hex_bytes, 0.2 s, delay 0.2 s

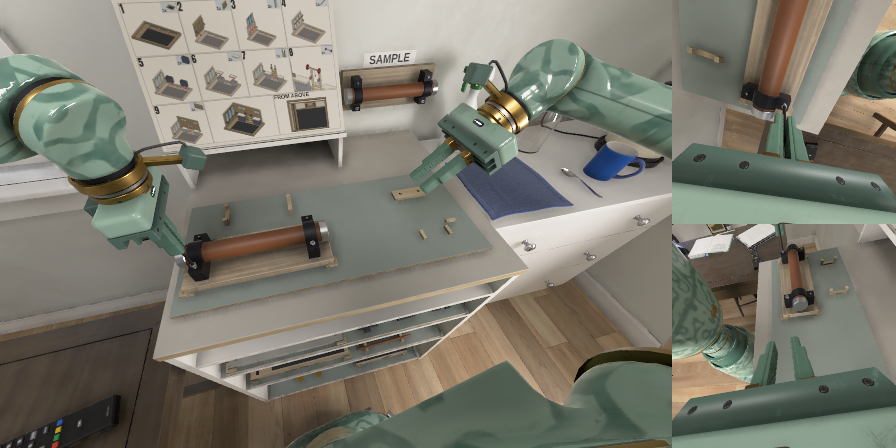R 147 260 321, -71 66 -24, -33 -1 95, 20. L -256 313 224, -1 100 1, 32 1 -95, 4. Base. Head -20 49. Camera 443, 0 76 65, 100 0 0

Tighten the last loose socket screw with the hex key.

800800800800800800D0B8077F4801811800D5CFF8800800800800800
